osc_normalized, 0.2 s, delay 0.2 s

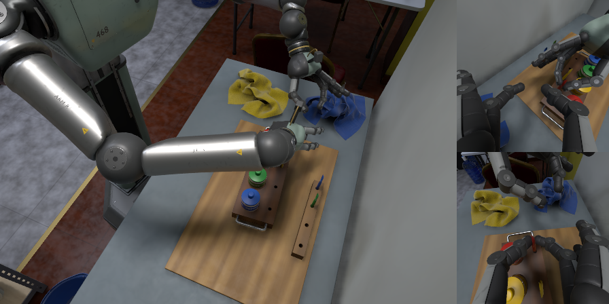R 567 160 961, -17 76 -62, 98 21 -1, 0, tips 0 -8 145, 23 78 145, 0 9 146, -23 80 145. L 581 243 997, 65 -47 -59, -59 -81 -1, 27, tips 0 23 145, 23 -100 132, 0 -22 147, -23 -102 129. Base. Camera 751 -401 1664, -33 46 -83, 81 59 1

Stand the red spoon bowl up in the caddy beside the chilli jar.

[-0.009, 0.001, -0.051, 0.012, -0.040, 0.000, 1.00, 0.000, 0.000, 0.000, 0.000, 0.000, 0.000, 0.000, 0.000, 0.000, 0.000, 0.000, 0.000, 0.000, 0.000, 0.000, 0.000, 0.000, 0.000, 0.58, 0.000, 0.000, 0.000, 0.000, 0.000, 0.000, 0.000, 0.000, 0.000, 0.000, 0.000, 0.000, 0.000, 0.000, 0.000]
